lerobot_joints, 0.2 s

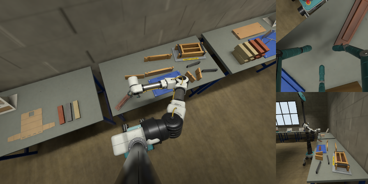R joints 60 43 -87 130 62 -91 59, 406 -97 92, 0 -1 -100, 89 46 0, 62, tips 0 -37 200, 32 19 199, -33 18 200. Torso joints 519. Base. Camera 29 -25 1156, 35 -10 -93, -28 -96 0
{"j1.pos": 59.7, "j2.pos": 42.5, "j3.pos": -86.6, "j4.pos": 129.7, "j5.pos": 61.5, "j6.pos": -91.5, "j7.pos": 58.8, "grip.pos": 35, "thumb_x.pos": 0.0, "thumb_y.pos": -37.2, "thumb_z.pos": 200.0, "index_x.pos": 32.2, "index_y.pos": 18.8, "index_z.pos": 199.3, "middle_x.pos": -32.5, "middle_y.pos": 18.4, "middle_z.pos": 199.9, "t1.pos": 519.2, "forward.pos": 0.0, "left.pos": 0.0, "turn_left.pos": 0.0}

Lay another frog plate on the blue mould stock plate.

{"j1.pos": 61.0, "j2.pos": 31.7, "j3.pos": -88.5, "j4.pos": 126.4, "j5.pos": 61.7, "j6.pos": -94.0, "j7.pos": 61.6, "grip.pos": 35, "thumb_x.pos": 0.0, "thumb_y.pos": -36.9, "thumb_z.pos": 199.9, "index_x.pos": 31.8, "index_y.pos": 18.6, "index_z.pos": 199.3, "middle_x.pos": -32.7, "middle_y.pos": 18.3, "middle_z.pos": 199.8, "t1.pos": 518.8, "forward.pos": 0.0, "left.pos": 0.1, "turn_left.pos": 0.0}
